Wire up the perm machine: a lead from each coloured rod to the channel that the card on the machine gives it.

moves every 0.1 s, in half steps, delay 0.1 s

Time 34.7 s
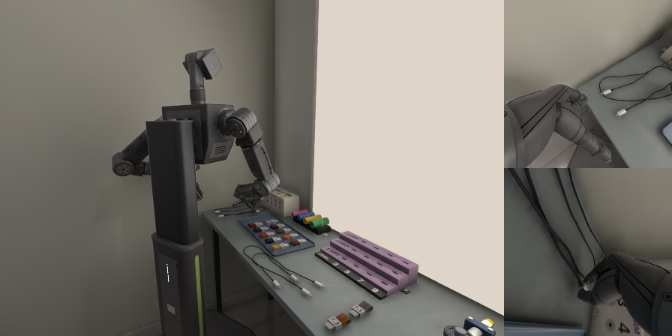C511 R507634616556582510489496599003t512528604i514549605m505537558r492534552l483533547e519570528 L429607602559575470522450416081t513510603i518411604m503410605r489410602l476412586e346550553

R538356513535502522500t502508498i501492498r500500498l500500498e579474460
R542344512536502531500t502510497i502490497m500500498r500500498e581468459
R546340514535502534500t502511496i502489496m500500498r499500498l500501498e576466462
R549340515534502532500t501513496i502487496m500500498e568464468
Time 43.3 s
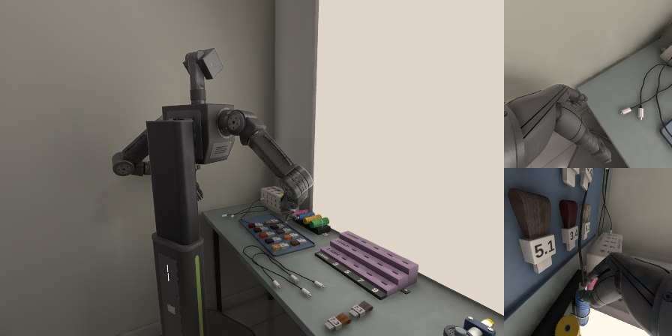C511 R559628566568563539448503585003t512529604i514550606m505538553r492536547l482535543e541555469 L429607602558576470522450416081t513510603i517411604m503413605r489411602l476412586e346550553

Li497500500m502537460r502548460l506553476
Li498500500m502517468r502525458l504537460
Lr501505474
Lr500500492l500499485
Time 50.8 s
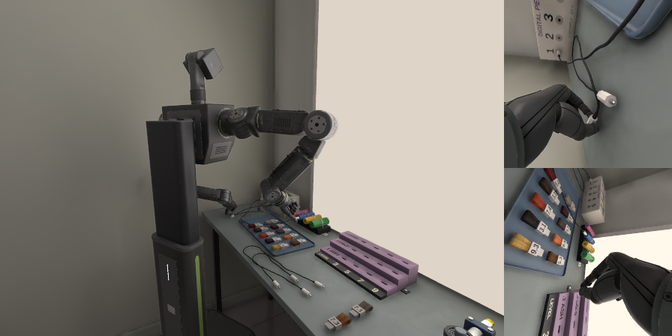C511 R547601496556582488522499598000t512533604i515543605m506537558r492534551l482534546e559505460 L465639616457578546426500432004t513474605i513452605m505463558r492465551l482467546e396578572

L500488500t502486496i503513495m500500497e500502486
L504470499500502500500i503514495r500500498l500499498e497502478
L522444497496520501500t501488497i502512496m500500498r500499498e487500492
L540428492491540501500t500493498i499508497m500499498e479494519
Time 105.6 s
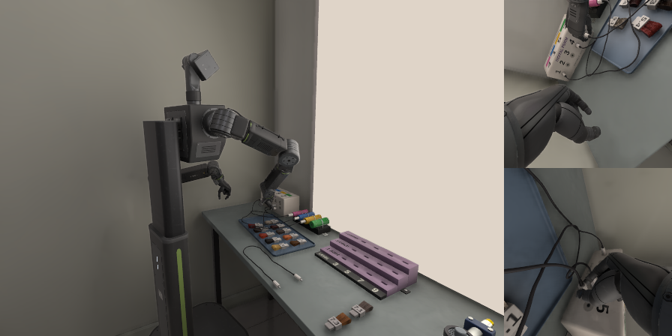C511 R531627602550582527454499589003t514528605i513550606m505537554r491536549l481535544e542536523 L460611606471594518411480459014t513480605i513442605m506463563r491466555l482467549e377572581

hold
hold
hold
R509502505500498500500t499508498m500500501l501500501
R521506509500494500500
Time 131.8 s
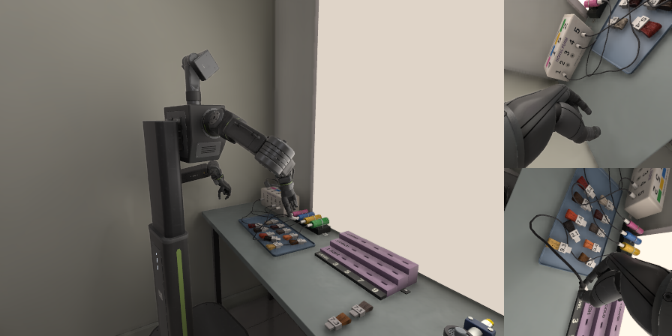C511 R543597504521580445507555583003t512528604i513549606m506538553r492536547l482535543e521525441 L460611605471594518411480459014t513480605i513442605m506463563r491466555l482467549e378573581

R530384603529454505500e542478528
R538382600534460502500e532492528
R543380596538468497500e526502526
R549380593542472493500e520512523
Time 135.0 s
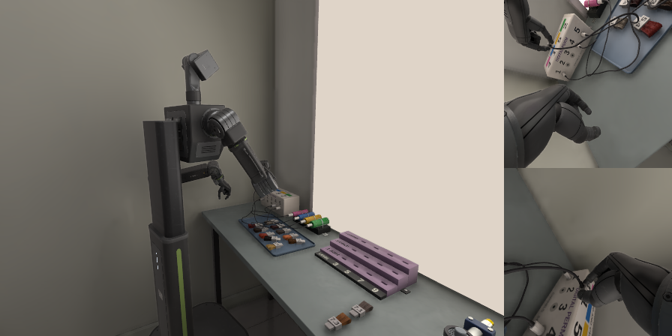C511 R517603623537588531454488588003t513528605i513549606m506538553r492536547l482535543e514568515 L460611606471594518411480459014t513480605i513442605m506463563r491466555l482467549e378572581

R482608547493502479500
R492590535494502482500
R498568524
R500546513496500492500
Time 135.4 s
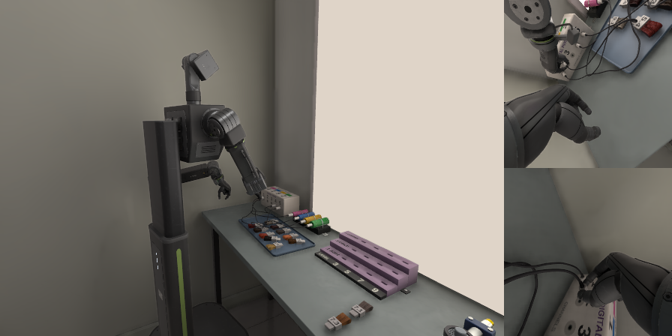C511 R514622632547584528454497589003t513528605i513549606m506538553r492536547l482535543e504569527 L460611606471594518411480459014t513480605i513442605m506463563r491466555l482467549e378572581

R501526506
hold
Rt502510497i502489496r499501500
Rt502506498i501492497m500500501
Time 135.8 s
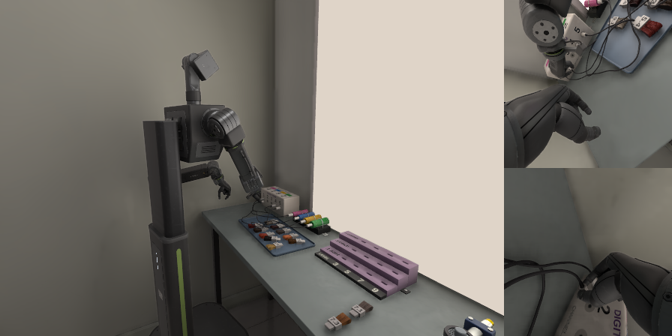C511 R514628634550582526454500589003t513528605i513549606m506538553r492536547l482535543e501568532 L460612606471594518411480459014t513480605i513442605m506463563r491466555l482467549e378572581

Rr500500501l500500501
Rm500499502
Rt501508498i501493498r500499502l501499501
hold
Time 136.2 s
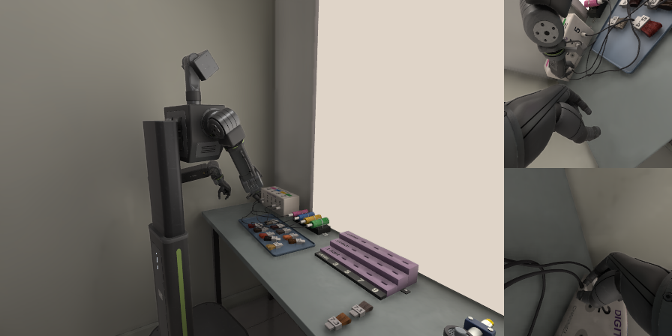C511 R514628634550582526454500589004t513526605i513549605m506538554r492536548l481535544e501568532 L460612606471594518411480459014t513480605i513442605m506463563r491466555l482467549e378572581

R501498496
R499498494
R499498494
hold
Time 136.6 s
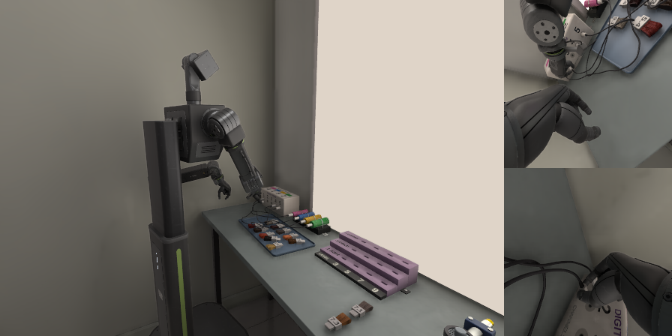C511 R514628634550582526454500589004t513527605i513549606m506537555r491535549l482534544e501568532 L460612606471594518411480459014t513480605i513442605m506463563r491466555l482467549e378572581

hold
hold
R506498502501498498500e516492505
R515498507501496498500e527484511
R519498508e530480517
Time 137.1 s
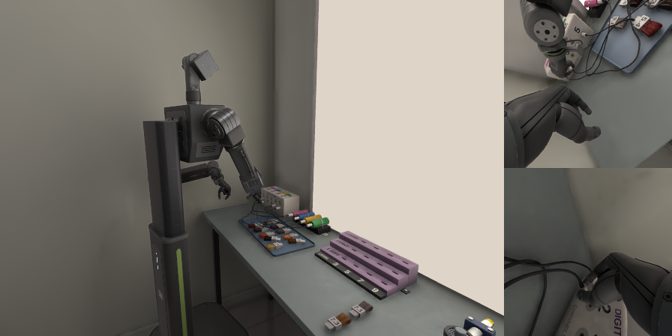C511 R514628634550582526454500589004t513527605i513549606m506537555r491535549l482534544e502568532 L460612606471594518411480459014t513480605i513442605m506463563r491466555l482467549e378572581

R519498508
R516498505500498500500
R513498503
R510498503500494500500
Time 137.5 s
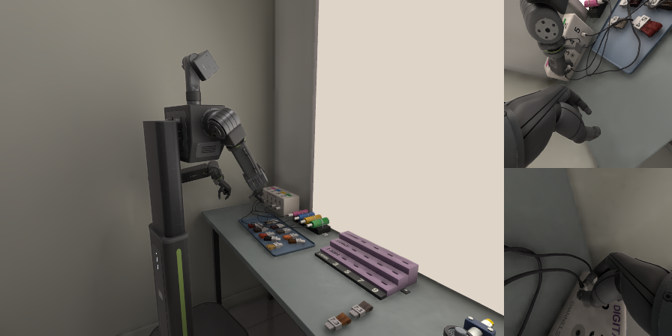C511 R518628635550582527452500588004t513527605i513549606m506537555r491535549l482534544e506565534 L460612606471594518411480459014t513480605i513442605m506463563r491466555l482467549e378572581

R512498502501492498500
R507500501507494485500
R504500498515498471500
R500502497521502461500e451532481
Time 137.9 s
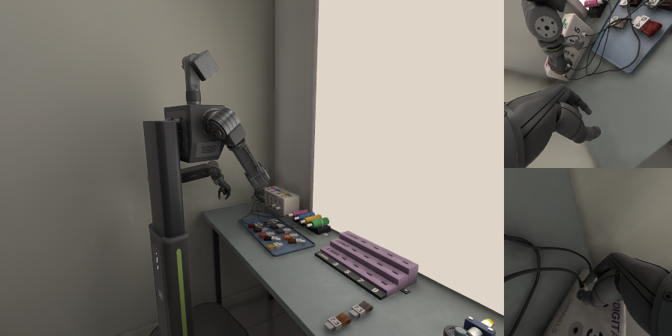C511 R520628636551581530449500586004t513527605i513549606m506537555r491535549l482534544e508564535 L460612606471594518411480459014t513480605i513442605m506463563r491466555l482467549e378572581

R497502497523502459500t499507498m499500501l500500501
R500502500517500470500e464518494
R504502501
R507500501
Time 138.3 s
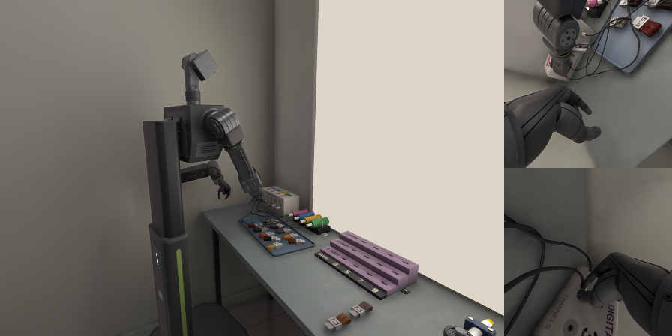C511 R520628636567564538450501586004t514527605i513549606m505537555r491535549l482534545e499569532 L459611606471594518411480459014t513480605i513442605m506463563r491466555l482467549e378572581

Rt499508498i502491497
Rt499510497i502489496m500500499r500500499l500500499
Rt499511497i502488496m500501498r500501498l500501498
Rt499513496i501487495
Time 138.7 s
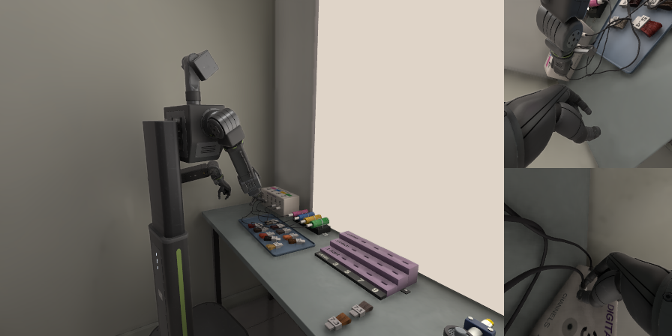C511 R520628636568562539449501586003t514527605i514549606m505537555r491535549l482534545e499569532 L460611606471594518411480459014t513480605i513442605m506463563r491466555l482467549e378573581

Rt499514496i502486495
R506498499t500521492i503480491
R510500503500502500500t501525490i505476488
R515500504500504497500e506492512
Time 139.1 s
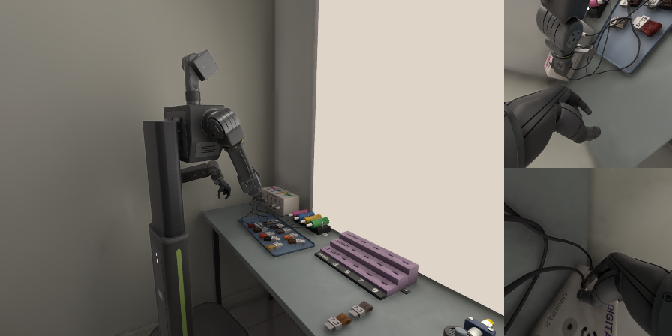C511 R520628636568562539449501586003t514527605i514548606m505538553r491536548l481535543e499569532 L460611606471594518411480459014t513480605i513442605m506463563r491466555l482467549e378573581

R518500507501502498500m500500499e512488514
R519498505r500500499
hold
hold
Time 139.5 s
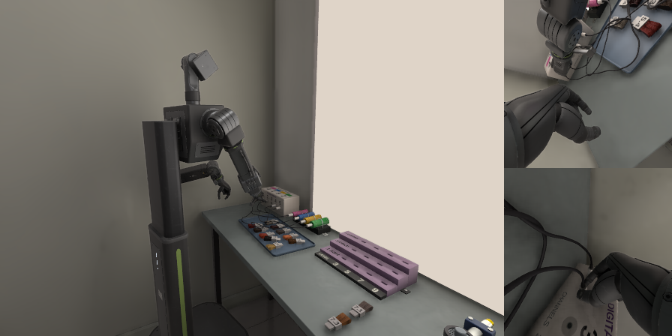C511 R521628637569561539450501587003t514528605i513548605m505538553r491536547l481535543e500568534 L459611606471594518411481459014t513480605i513442605m506463563r491466555l482467549e378573581

hold
R507500498t500523491i505477489
R503498497498502499500t499520492i504480491
R497498495t499519493i504481492e504500498
R492498494t499517494i503482493e505500497
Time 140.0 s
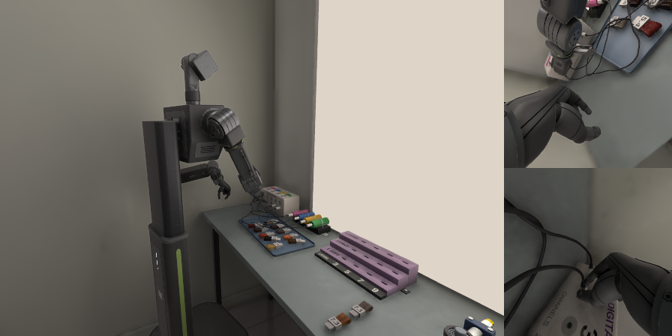C511 R521628637569561539450501587003t514528605i513548605m505538553r491536547l481535543e501568533 L459611606471594518411481459014t513480605i513442605m506463563r491466555l482467549e378573581

R494498495500502500500t499516494i503483493e504500498
hold
Rt501513496i500485494
Rt502514495i503484493
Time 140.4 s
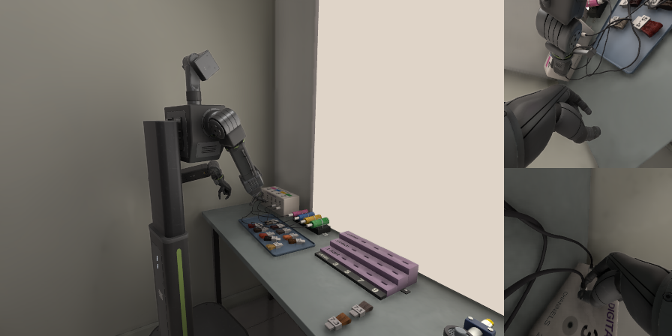C511 R521628637569562537451502587003t511528604i514549606m505538553r491536547l481535543e501568533 L460612606471594518411480459014t513480605i513442605m506463563r491466555l482467549e378572581

hold
hold
R497498497t501507498i499492497 Lt500505500i500495500
R498498499t499500500i499500500 Lt500511500i500489500
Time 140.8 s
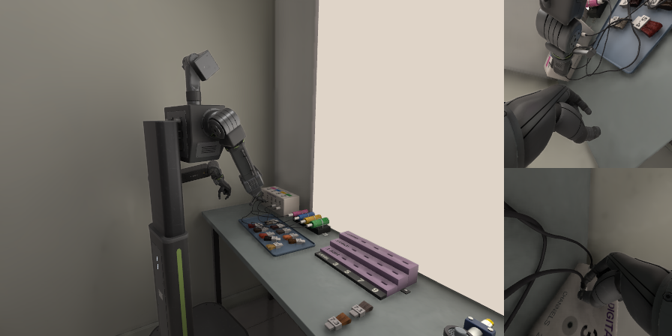C511 R521628637570561537452502587003t512528604i517548606m505538553r491536547l481535543e501568533 L460612606471594518411480459014t513480605i513442605m506463563r491466555l482467549e378572581

Rt500499500i499501500e509494505 Lt500516500i500484500
Rt500498500i500502500 Lt500518500i500482500
R498496496t500498500i499502500 Lt500519499i500482499
R496492492t500498500i499503500e517496495 Lt500516498i500484498
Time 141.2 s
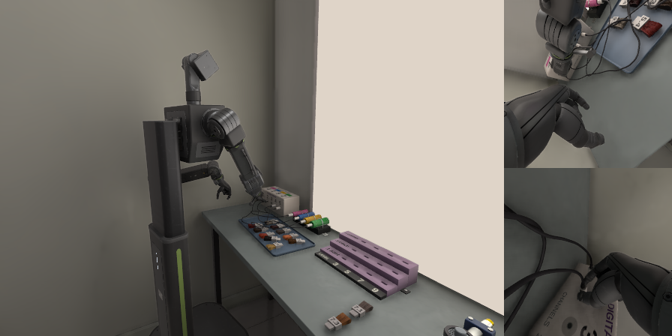C511 R521628637569561537451502587006t512525605i515550606m505538553r491536547l481535543e502567533 L460611606471594518411480459037t512494605i513427606m506463563r491466555l482467549e377572581

R493486479t500494500i499507500m500499504r500500502l501499502e526500477
R492476463t501496500m500498506r500499503l500499502
R492462427i499504500m500499507r500498506l501498505
R494450393t501500500m500500505r500499504l500499503 Lt500501500
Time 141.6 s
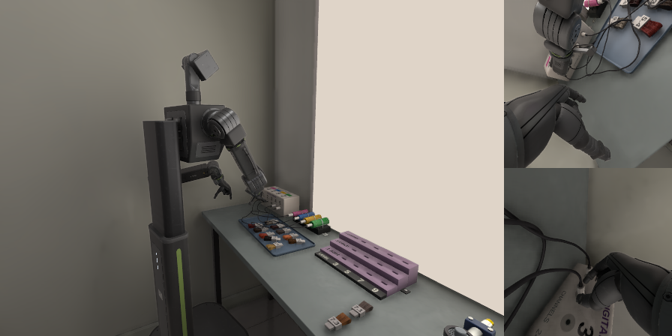C511 R520626634570561537452502587013t512521605i514556606m505537556r492536549l482534544e506567530 L460612606471594518411480459060t512509603i512411604m506463563r491466555l482467549e378572581

R502446366m500500502r500500503
R512446354i499500499m500500502r500500502l500500501
R522450348m500500502l500500501
R529454346t500499500i499501500r500500502
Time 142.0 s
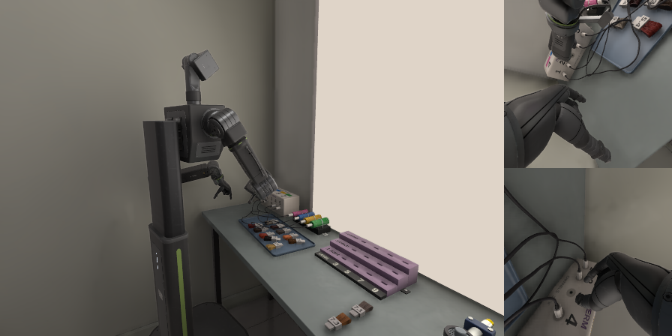C511 R520618615569562537451501587014t512521605i513557606m505536560r492534553l482533547e516569508 L460612606471594518411480459061t512511603i512410604m506463563r491466555l482467549e377572581

R534458345t500493500i500507500l500500501e543452350
R537460345t500488500i500512500r500500501l501500501
R543464344t500483500i500516500
R543466345t500482500i500518500r500499501l501500501
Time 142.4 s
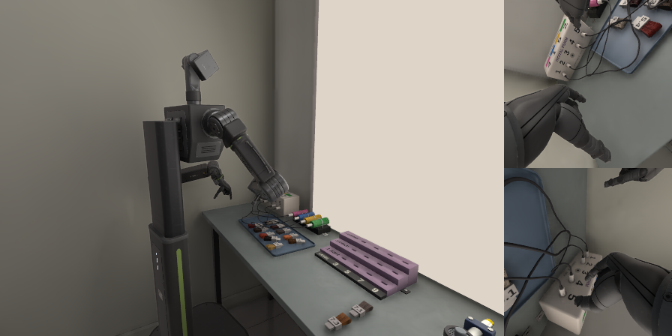C511 R525610589569562538451501587022t512516605i513563605m505536562r492534555l482533549e523562483 L460612606471594518411480459061t512510603i512410604m506463563r491466555l482467549e378572581

R545470344t500481499i500517499
R544472346t500485498i500515498
R546476347
R546480350
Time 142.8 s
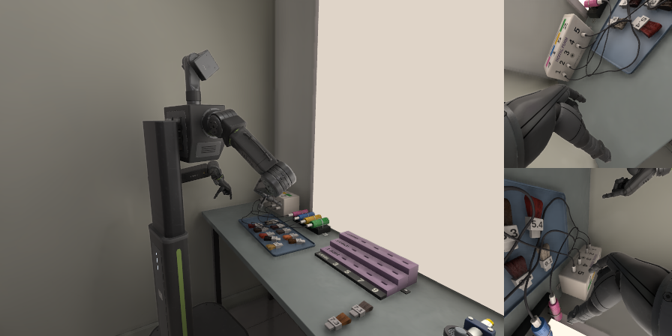C511 R533605562569562537451501587055t512494604i513585605m505536562r492533556l482533550e525547459 L460611605471594518411480459061t512510603i512410604m506463563r491466555l482467549e378572581

R543484357e483388412
R538488369e490392436
R529492390
R523496411
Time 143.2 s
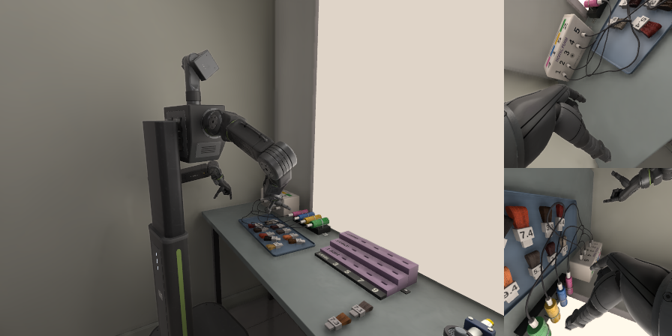C511 R540602538569562538452501588061t512490603i513589604m505536562r492533556l482533550e522528443 L460611605471594518411480459061t512510603i512410604m506463563r491466555l482467549e378573581

R514498437
R508498458
R503498477
hold
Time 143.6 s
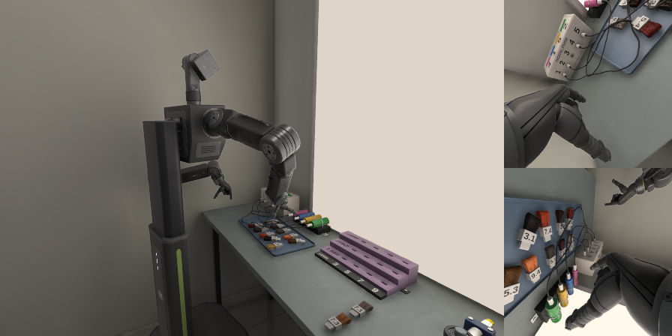C511 R543601526569561538451501587061t512490603i513589604m505536562r492533556l482533550e524517440 L460611605471594518411480459061t512510603i512410604m506463563r491466555l482467549e378572581

R500500497
hold
hold
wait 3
R496498505
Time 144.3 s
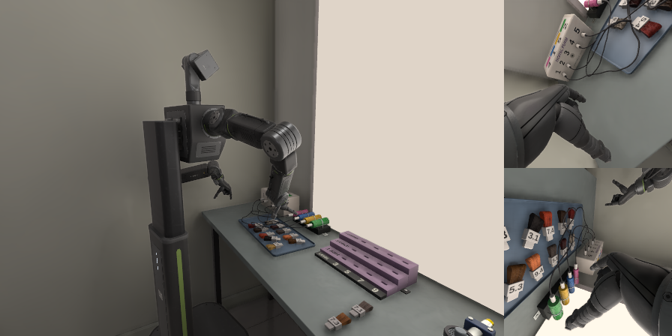C511 R544601524569561538451501587061t512490603i513589604m505536562r492533556l482533550e524515440 L460611605471594518411480459061t512510603i512410604m506463563r491466555l482467549e378572581

hold
hold
hold
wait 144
R496498502499504502500t500509501i500496501
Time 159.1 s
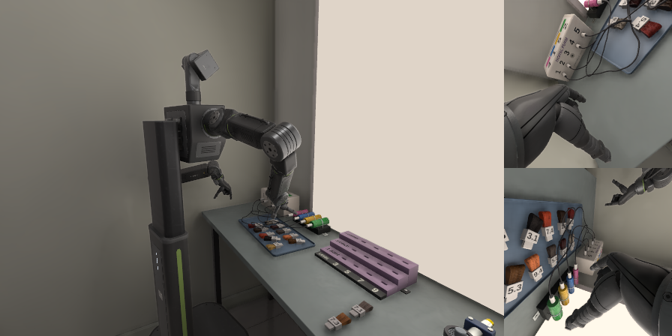C511 R543601524569561538451501587061t512490603i513589604m505536562r492533556l482533550e524516440 L460611605471594518411480459061t512510603i512410604m506463563r491466555l482467549e378572581

R492496504498510506500t500515502i500491502
R485498506494520513500t500516501i500489501
R480504509492528519500t500514500i500487500
R473514512490536525500t500504500i500488500
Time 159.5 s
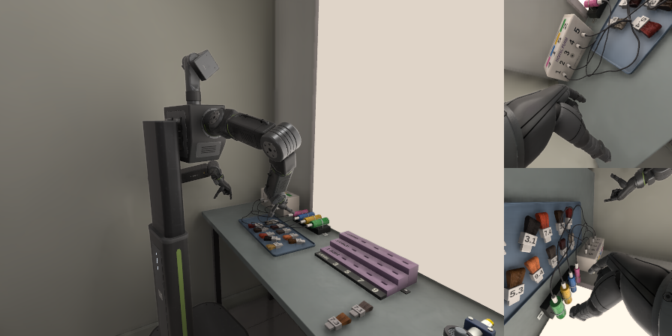C511 R542601525569565531458501591041t512504605i513579605m505536562r492533556l482533550e524516440 L460611605471594518411480459061t512510603i512410604m506463563r491466555l482467549e378572581

R466524514491544531500t500505500i500495500
R460538514492550539500i500494500
R458550515493556543500t500507500r500500499
R455564515496556543500t500501500i500498500r500501500
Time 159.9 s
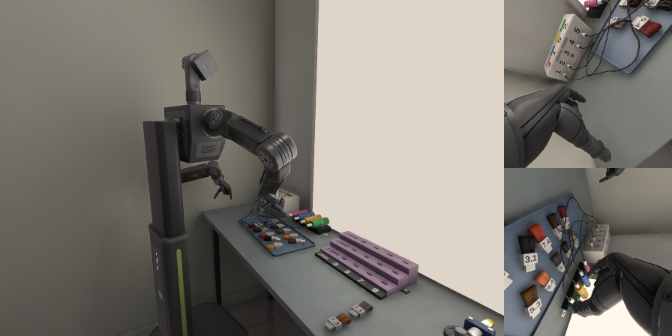C511 R537606526561579511483500598030t512510605i513569605m505536562r492533556l482533550e521523440 L460611605471594518411480459061t512510603i512410604m506463563r491466555l482467549e378572581

R455574515499554540500t500502500i500497500
R460576512501544534500t500498500i500499500
R470570509503534525500i500499500
R478556505502520517500i500501500
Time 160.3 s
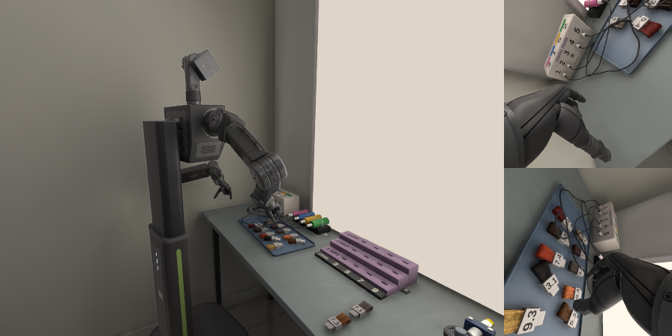C511 R530619528542591495512500599027t512512605i513567605m505536562r492534556l482533550e515539443 L460611605471594518411480459061t512510603i512410604m506463563r491466555l482467549e378572581

R486538504501510508500
R493520502
R496508502
hold
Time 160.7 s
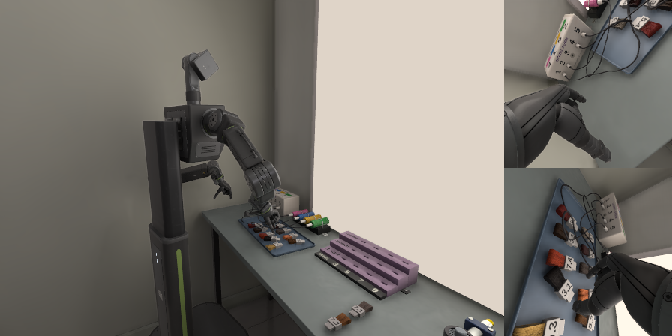C511 R527626529537593493519500598029t512511605i513567605m505536562r492534556l482533550e510545445 L460611605471594518411480459061t512510603i512410604m506463563r491466555l482467549e378572581

hold
hold
R498510499500502500500
R498522499500504500500
R497538500
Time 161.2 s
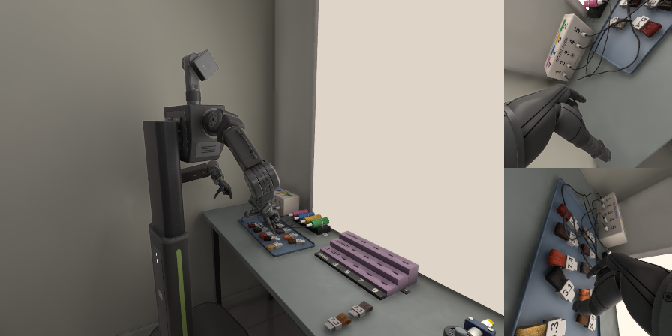C511 R527627528537593493520500598029t512511605i513567605m505536562r492534556l482533550e510546445 L460611605471594518411480459061t512510603i512410604m506463563r491466555l482467549e378572581

R497546500
R497546500
R497540500t501503500i500497500
R499528502t501505500i500495500
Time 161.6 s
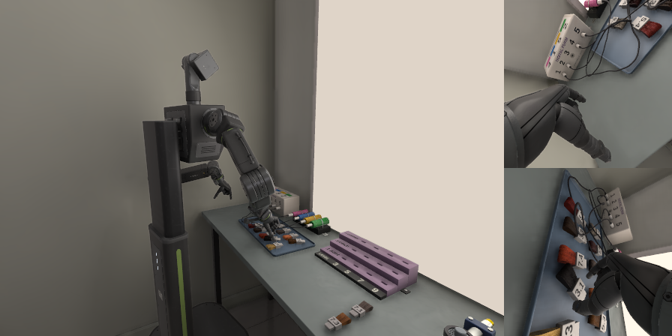C511 R527634528537593492521500598029t512511605i513567605m505536562r492534556l482533550e507551447 L460611605471594518411480459061t512510603i512410604m506463563r491466555l482467549e378572581

R499518502
Rt500505500i500495500
Rt500504500i500495500
Rt500504500
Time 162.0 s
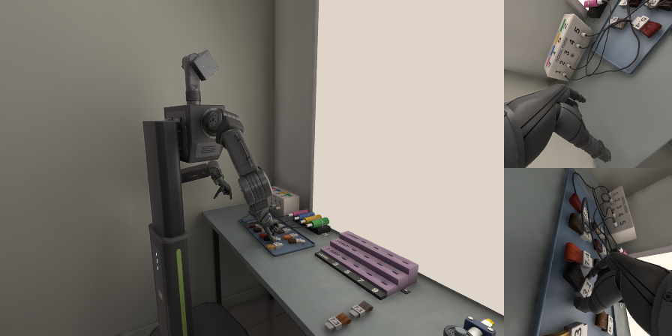C511 R527637528537593492521500598021t513516605i513562605m505536562r492534556l482533550e505553448 L460611605471594518411480459061t512510603i512410604m506463563r491466555l482467549e378572581

Rt500504500i500495500
R500498500500490500500t500505500i500495500
R501498498500474500500t500502500i500498500
R504498495500452500500t500506499i501494499m500500499r500500499
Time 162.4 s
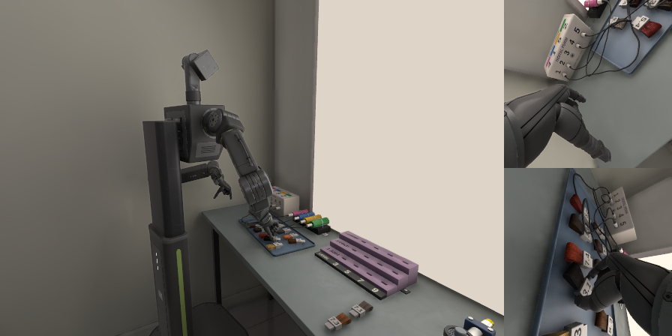C511 R527637528537593493518500598017t513519605i513559606m505536562r492534556l482533550e505553448 L460611605471594518411480459061t512510603i512410604m506463563r491466555l482467549e378572581

R503498493500434500500t500510497i501490497m500500497r500500497l500500498
R505500491500428500500t501512497i502488497
R503500493500432500500t501513497i502487497m500500497
R503500493500446500500m500500497r500500498l501500498
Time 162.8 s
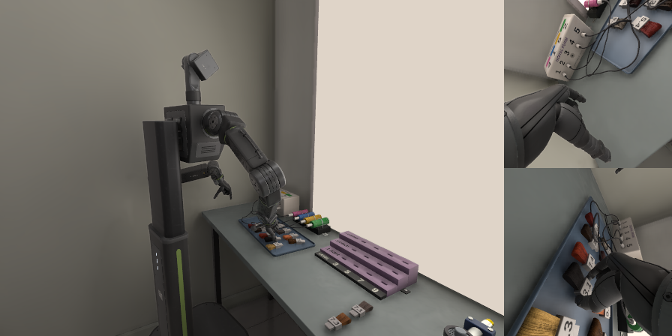C511 R528637528537593507482500598015t513520604i513558605m505537559r492534553l482533548e515546448 L460611605471594518411480459061t512510603i512410604m506463563r491466555l482467549e378572581

R502500494500464500500r500500498
R501500496502480501500m500500497r500500498l501500498
hold
Rm500500498r500500498l500500498
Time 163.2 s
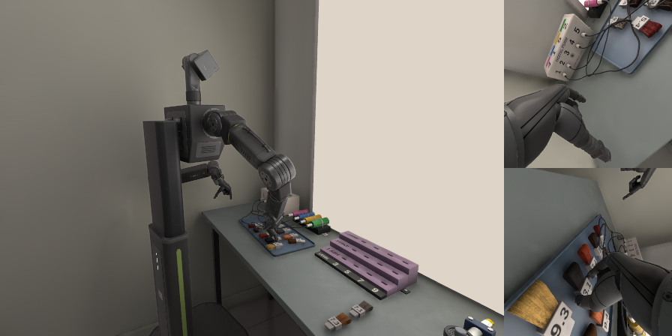C511 R528637527535592515462500592015t513520604i514558606m505537556r492534551l483533546e522541451 L460611605471594518411480459061t512510603i512410604m506463563r491466555l482467549e378572581

Rm500500498r500500498
R497500500
Rm500501498r500501498l500501499
hold
Rt501510498i500490498
Rt500503499i500497499m500500501r500499500l500499500
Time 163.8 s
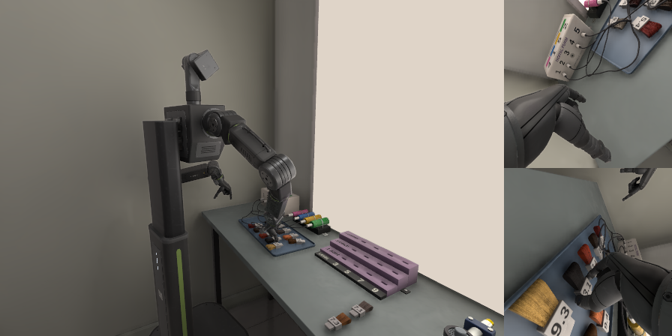C511 R528637527535593515461499592015t513520604i513558605m505537553r492535548l482534544e523541451 L460611605471594518411480459061t512510603i512410604m506463563r491466555l482467549e378572581

Rt500499500i500501500m500499501r500499501
Rt500499500i501501500
Rt500498500i501502500
Rt500498500i500502500
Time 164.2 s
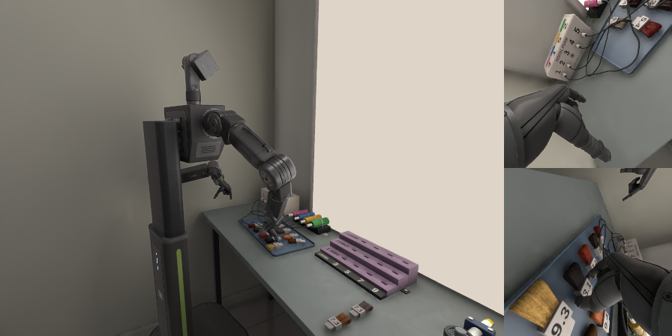C511 R528637527535593515461499592018t512518605i513559606m505537554r492534549l482533544e523541451 L460611605471594518411480459061t512510603i512410604m506463563r491466555l482467549e378572581

Rt500496500i500504500
Rt500497500i500504500
Ri500504500
Ri501503500
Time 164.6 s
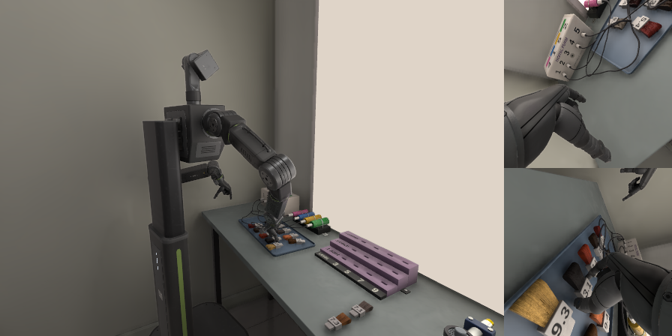C511 R528637527535593515461499592023t512515604i513563605m505537554r492534549l482533544e523541451 L460611605471594518411480459061t512510603i512410604m506463563r491466555l482467549e378572581

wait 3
R497494500
R497488500
R499476502i499499500m500500502r500500501l500500501
R501466498t500496500i499503500m500500505r500500502
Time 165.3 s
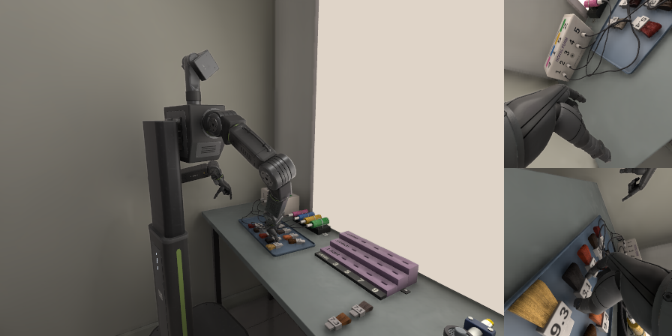C511 R528637527535593515461499592024t512514604i514565605m505537554r492534549l482533544e523541451 L460611605471594518411480459061t512510603i512410604m506463563r491466555l482467549e378572581

R508454499498504499500m500500505r499501504l500500503
R520446498498512499500m500500505l500500503
R546434493500526500500m500500504r500500503
R574428488500542500500i499500500m500500503r500499503
